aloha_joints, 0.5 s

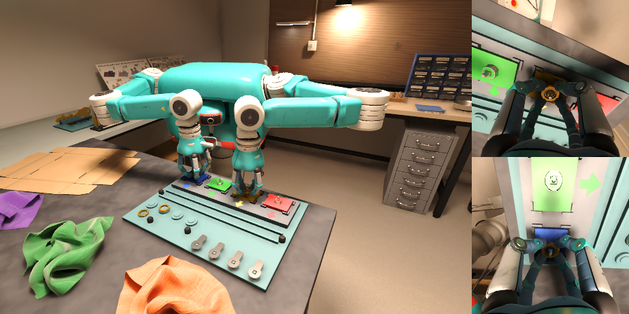R joints 93 10 -66 87 86 -97 146, 374 81 845, -1 0 -100, 61 -79 -1, 22, tips 0 -18 122, 18 0 123, 0 17 123, -17 0 123. L joints 74 71 -60 122 -87 91 -145, 404 259 844, 0 -1 -100, -84 54 -1, 22, tips 0 17 122, 18 0 123, 0 -18 123, -17 0 122. Torso joints 312. Base. Camera 919 432 1221, -83 -33 -46, -36 93 -3
[1.285, 1.231, -1.046, 2.126, -1.524, 1.582, -2.538, 0.17, 0.000, 0.017, 0.122, 0.018, 0.000, 0.123, 0.000, -0.018, 0.123, -0.017, 0.000, 0.122, 1.623, 0.179, -1.152, 1.514, 1.500, -1.688, 2.549, 0.17, 0.000, -0.018, 0.122, 0.018, 0.000, 0.123, 0.000, 0.017, 0.123, -0.017, 0.000, 0.123, 0.312, 0.000, 0.000, 0.000]

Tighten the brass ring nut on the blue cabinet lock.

[1.286, 1.228, -1.056, 2.123, -1.531, 1.578, -2.929, 0.23, 0.000, 0.021, 0.123, 0.021, 0.000, 0.123, 0.000, -0.021, 0.123, -0.021, 0.000, 0.123, 1.610, 0.173, -1.145, 1.513, 1.484, -1.698, 2.944, 0.23, 0.000, -0.022, 0.122, 0.022, 0.000, 0.123, 0.000, 0.022, 0.123, -0.022, 0.000, 0.123, 0.314, 0.000, 0.000, 0.000]
